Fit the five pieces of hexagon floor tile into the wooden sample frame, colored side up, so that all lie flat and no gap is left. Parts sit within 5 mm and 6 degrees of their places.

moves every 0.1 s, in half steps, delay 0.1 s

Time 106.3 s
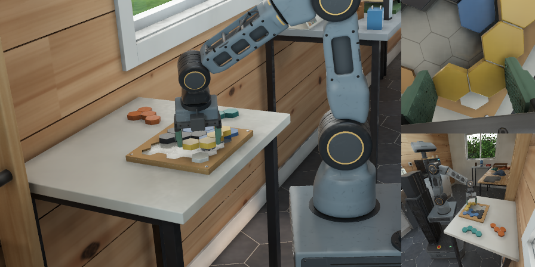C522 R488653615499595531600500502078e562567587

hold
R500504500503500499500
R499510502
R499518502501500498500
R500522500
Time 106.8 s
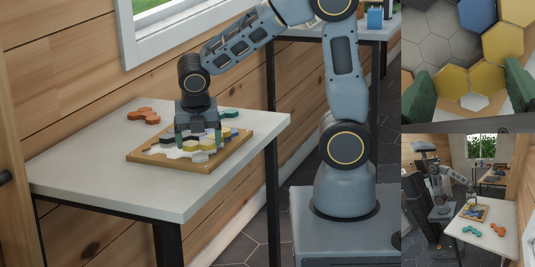C522 R488654615499595532600500501078e561567587

R500522500
R500518500
hold
hold
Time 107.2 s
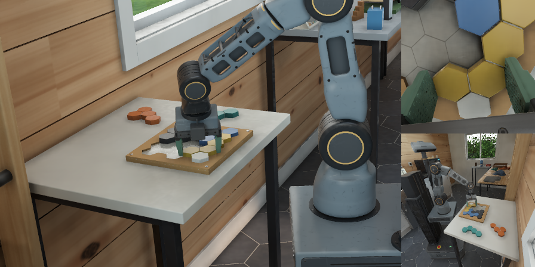C522 R488658615500595532600500501078e559567587

hold
R500502500500500500510
R500502500500500500507
hold
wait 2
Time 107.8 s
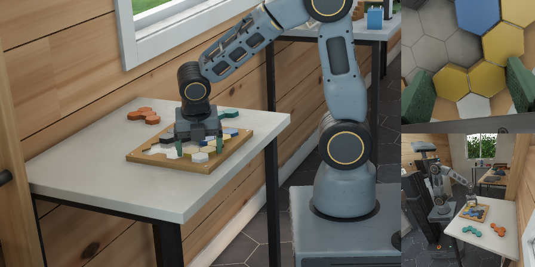C522 R488659615500595532600500501083e559567588

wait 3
R500488500
R497474505
R483464527500502500500
R466462557500504500508
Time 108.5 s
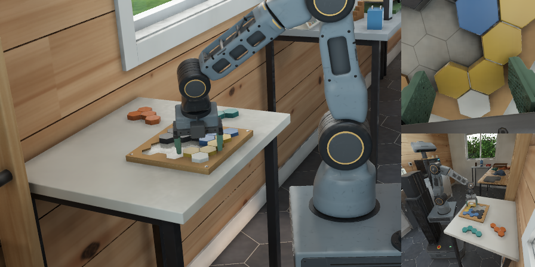C522 R488656616500595532600500501085e560567587

R449468584503506499500
R440476602503508499500
R435486611502508501500
R435490612504508502500
